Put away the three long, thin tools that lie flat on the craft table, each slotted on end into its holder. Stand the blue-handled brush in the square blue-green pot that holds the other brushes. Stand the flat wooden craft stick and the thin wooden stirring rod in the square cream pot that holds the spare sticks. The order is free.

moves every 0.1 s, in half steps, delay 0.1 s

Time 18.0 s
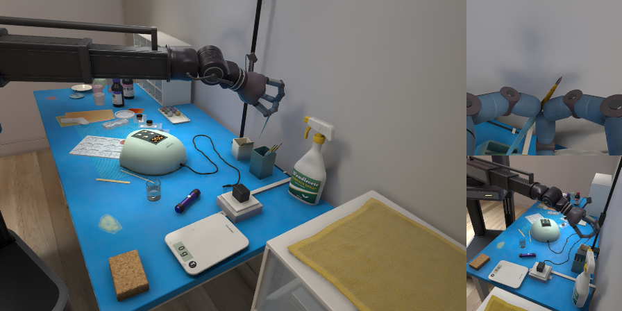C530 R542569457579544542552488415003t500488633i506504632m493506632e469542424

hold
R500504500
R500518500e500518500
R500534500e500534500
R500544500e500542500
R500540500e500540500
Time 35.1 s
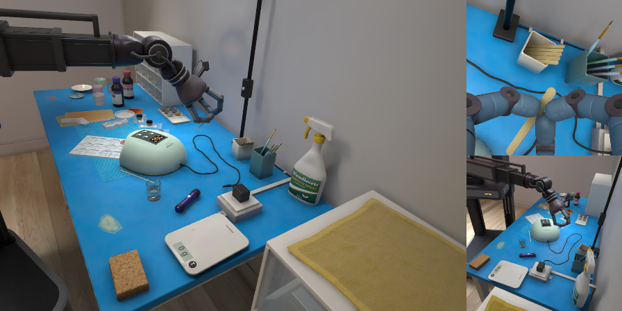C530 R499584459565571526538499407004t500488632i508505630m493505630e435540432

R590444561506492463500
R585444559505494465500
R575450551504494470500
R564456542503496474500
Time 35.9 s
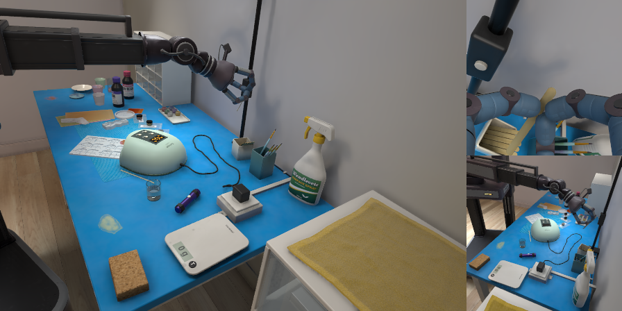C530 R522570474582548533542490410004t500488632i508505630m493505630e449540444

hold
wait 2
R500504500
R500516500e499516498
R500532500e499534498
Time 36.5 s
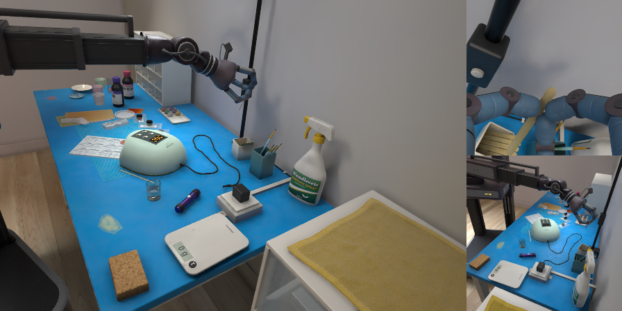C530 R524569475582546533542489410004t500488632i508505630m493505630e450540444

R500550500e500546500
R499566498e502554501
R499570498e502558501
R500570500e502558501
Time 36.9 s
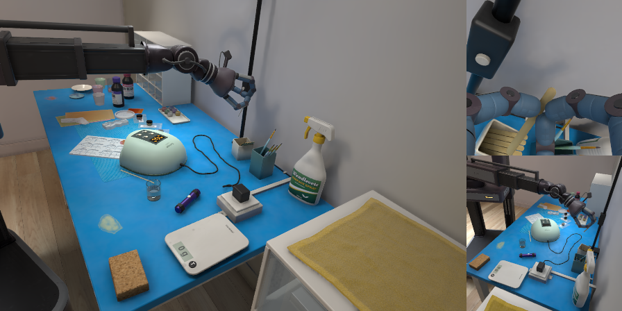C530 R524576475582546533542489410004t500488632i508505630m493505630e450547444

R500566500e502558499
R500564500e500558500
R500556500e498558499
R500542500e496550499
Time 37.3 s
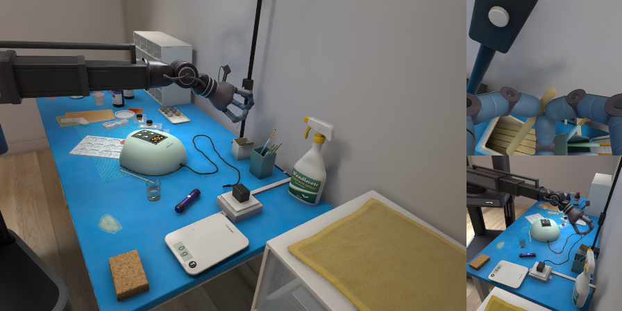C530 R524585475582548532542489410004t500488632i508505630m493505630e450557445

hold
hold
hold
hold
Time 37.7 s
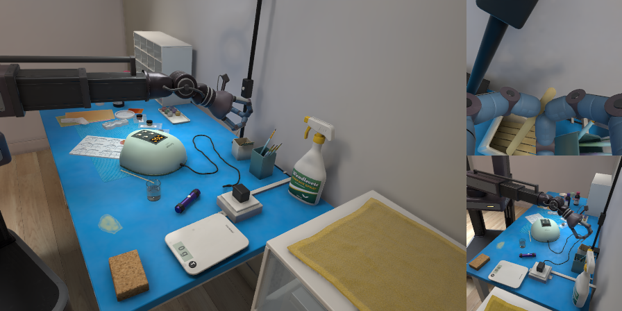C530 R524592475583546533542489410004t500488632i508505630m493505630e450563444

R505500503
R510500505
R515500510
R518500512
R516500512
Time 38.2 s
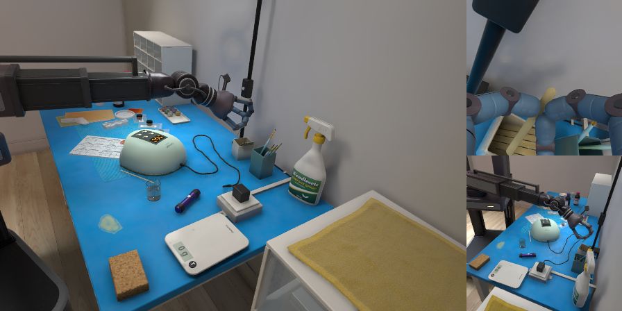C530 R525592476583546533542489410004t500488632i508505630m493505630e451563445

R513500509
hold
hold
hold
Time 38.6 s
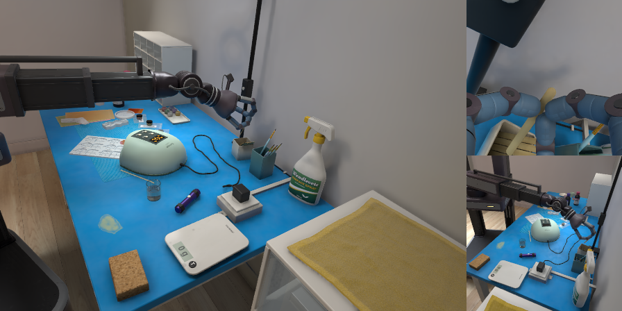C530 R527592478583546533542489410004t500488632i508505630m493505630e454563447

hold
R500504500
R500518500e500518500
R500536500e500536500
R500554500e502548499
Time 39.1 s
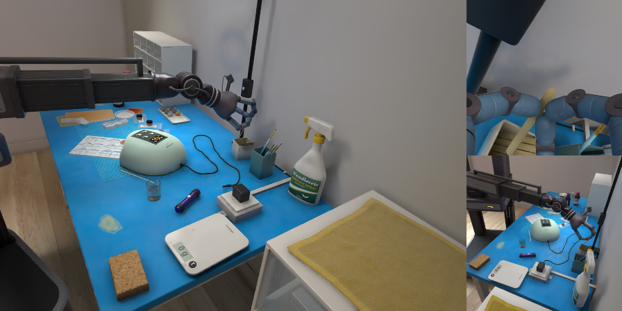C530 R527593478583546533542489410004t500488632i508505630m493505630e454564447

R500560500e502556501
R500558500e500558500
R500544500e500546500
hold
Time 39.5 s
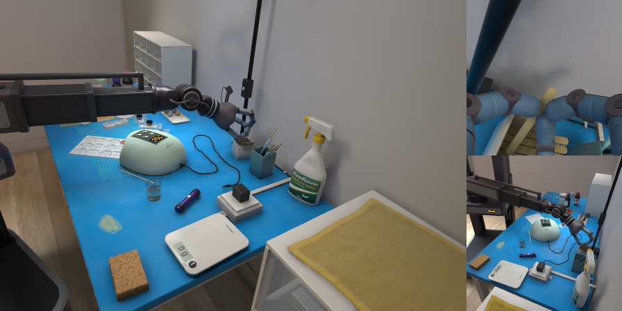C530 R527601478582546533542489410004t500488632i508505630m493505630e454573447

hold
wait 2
Rt500503498
Rt500501499i501500501m499500501
Rt500498500i504502502m495502502
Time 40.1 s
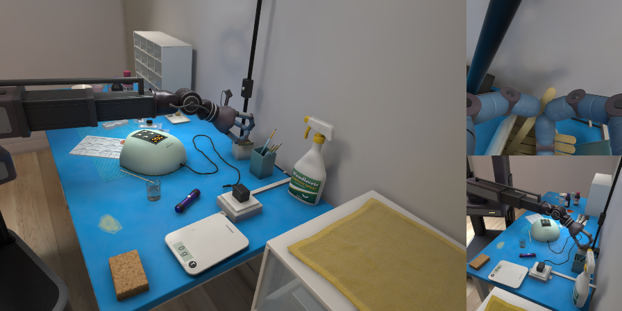C530 R527605478583546533542489410004t500488632i508505630m493505630e454576447

Rt500496500i506503502m493503502
hold
hold
hold
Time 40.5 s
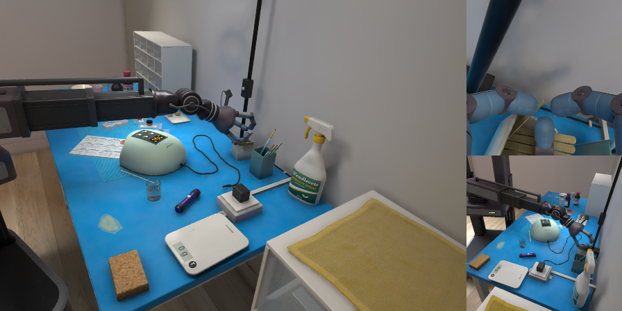C530 R527605478583546533542489410015t500484633i513508632m487508632e454576447

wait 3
R498500499
R492500494
R482500488
R474500482
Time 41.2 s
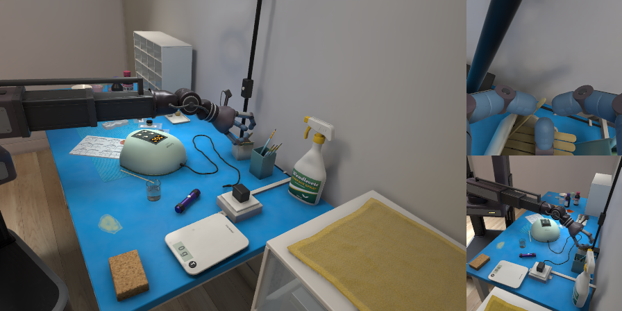C530 R527605477583546533542489410016t500484632i514508632m486508632e453576447

R472500481
R476500482
R484500488
R491500492
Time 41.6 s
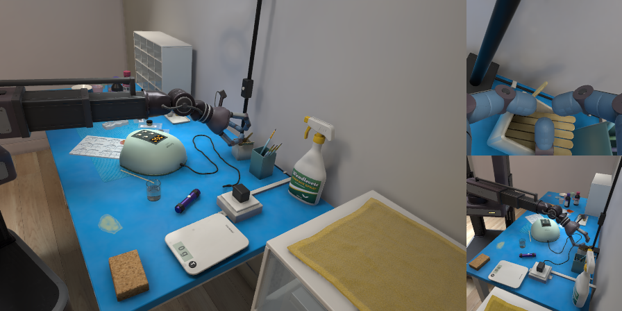C530 R523605475583546533542489410016t500484632i514508632m486508632e449576444

R495500497
hold
hold
R500500500
hold
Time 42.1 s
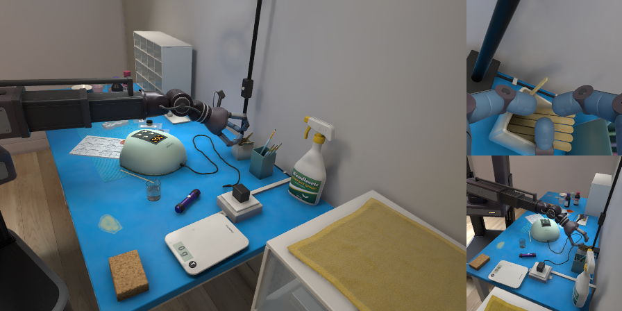C530 R521605474583546533542489410016t500484632i514508632m486508632e448576443

R500496500
R500484500e500484500
R500468500e500468500
R500452500e500454500
R500438500e498446499
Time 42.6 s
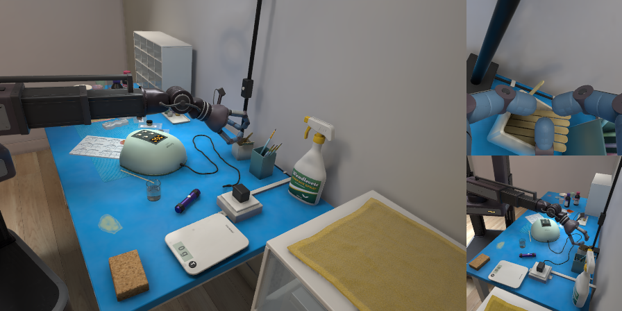C530 R521602474583546533542489410016t500484632i514508632m486508632e448574443

R500428500e497442497
R500428500e497442497
R500434500e499442498
R500436500e500442500
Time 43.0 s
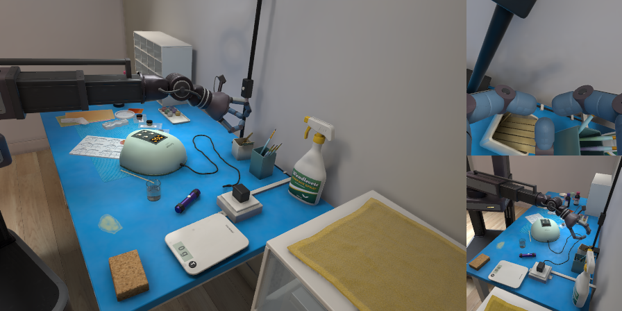C530 R521591474583544533542489410016t500484632i514508632m486508632e448565443

R500438500e500442500
R500438500e500442500
R500436500e499442498
R500436500e499442498
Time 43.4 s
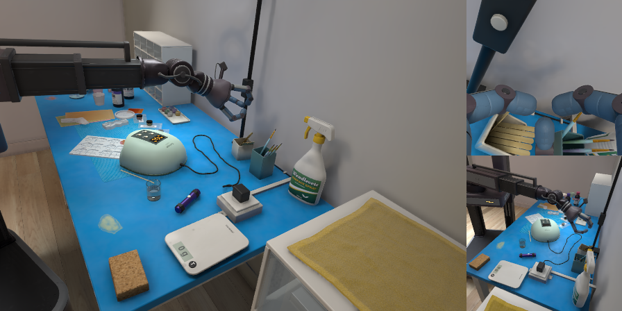C530 R521582474583545533542489410016t500484632i514508632m486508632e448555443

R499440498e500442500
R499450498e504444501
R500466500e504460501
hold
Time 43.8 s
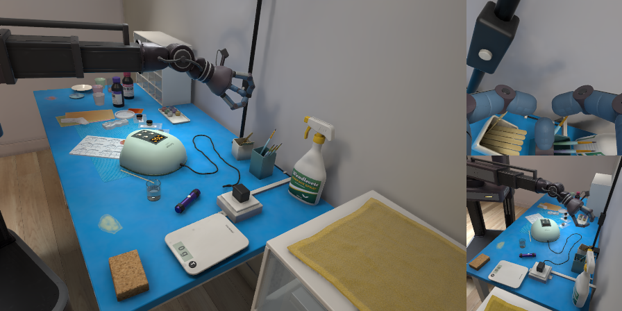C530 R521572474583546533542489410016t500484632i514508632m486508632e448545443

hold
hold
R491506492502502506500t500498500i502501500m498501500
R481516485505504511500t500493500i507503500m493503500
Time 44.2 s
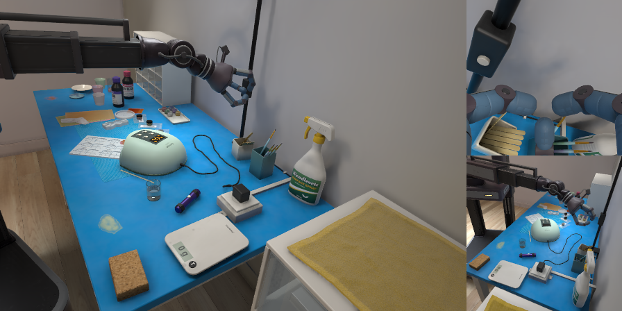C530 R521571474583546533542489410016t500484632i514508632m486508632e448542443

R468526474510510520500t500493500m494503500
R457534465512514528500
R449542459516518533500
R441544454516520535500
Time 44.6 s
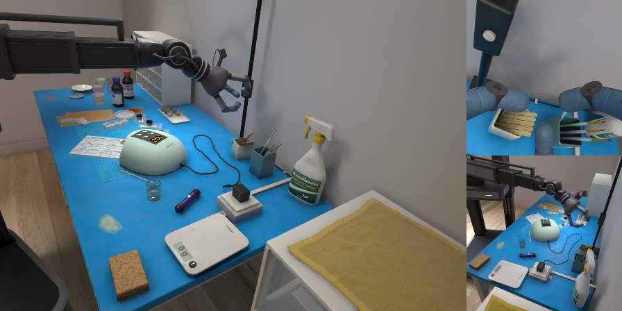C530 R516575470578554531537499407030t500477632i520511632m480511632e445542441

R439546453517520537500
R439546453515522537500
R439546453515524537500
R439544455512526536500
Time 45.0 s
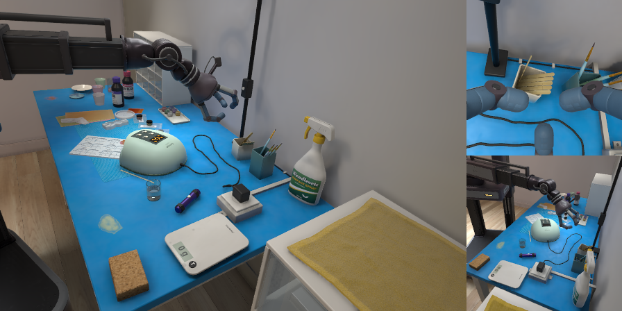C530 R506583462569567528524515404031t500476632i521511632m480511632e440542435

R439542453512526536500
R441540453510528537500
R441538453510528535500
R441536453508530535500
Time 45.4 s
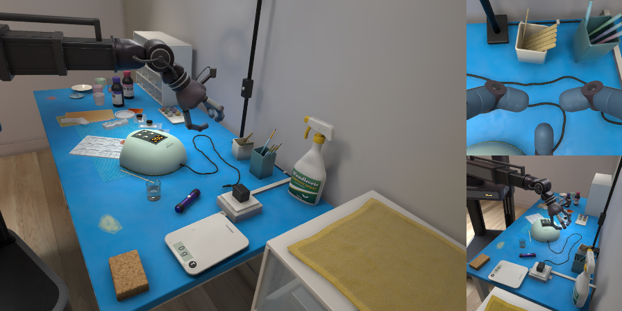C530 R496589455559577524508524403031t500476632i521511632m480511632e436542431

R439534453507530533500
R439532453507530533500
R439528453506532534500
R441526453504532534500
